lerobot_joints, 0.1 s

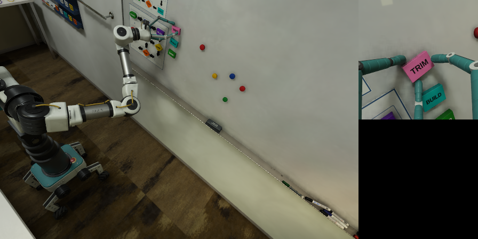R joints 82 25 -54 94 -16 -86 -156, 834 -247 1304, 89 -45 6, -22 -56 -80, 52, tips 0 -32 199, 29 16 200, -28 17 199. Torso joints 253. Base. Camera 22 -830 1819, 55 26 -79, 63 -76 19
{"j1.pos": 81.8, "j2.pos": 25.5, "j3.pos": -53.9, "j4.pos": 94.2, "j5.pos": -15.5, "j6.pos": -85.8, "j7.pos": -156.2, "grip.pos": 30, "thumb_x.pos": 0.0, "thumb_y.pos": -31.9, "thumb_z.pos": 199.0, "index_x.pos": 28.7, "index_y.pos": 16.3, "index_z.pos": 199.7, "middle_x.pos": -28.0, "middle_y.pos": 17.2, "middle_z.pos": 199.2, "t1.pos": 253.3, "forward.pos": 0.0, "left.pos": 0.0, "turn_left.pos": 0.0}

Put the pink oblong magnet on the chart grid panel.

{"j1.pos": 81.9, "j2.pos": 25.4, "j3.pos": -54.0, "j4.pos": 93.8, "j5.pos": -15.5, "j6.pos": -85.6, "j7.pos": -156.1, "grip.pos": 20, "thumb_x.pos": 0.0, "thumb_y.pos": -21.9, "thumb_z.pos": 200.0, "index_x.pos": 18.7, "index_y.pos": 10.4, "index_z.pos": 199.7, "middle_x.pos": -19.0, "middle_y.pos": 11.2, "middle_z.pos": 200.2, "t1.pos": 253.3, "forward.pos": 0.0, "left.pos": -0.1, "turn_left.pos": 0.0}
